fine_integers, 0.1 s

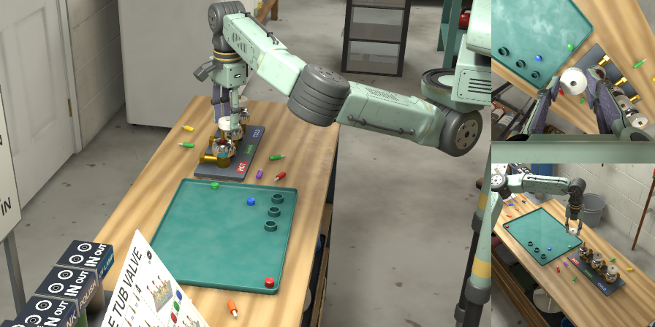R 725 8 178, -1 0 -100, 79 -62 -1, 43. Camera 205 1430 869, 28 -84 -47, -95 -32 1
72531,799,17844,-28199,-13672,125,4317

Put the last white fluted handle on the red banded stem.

74978,-3290,17627,-28271,-13691,-13,3387
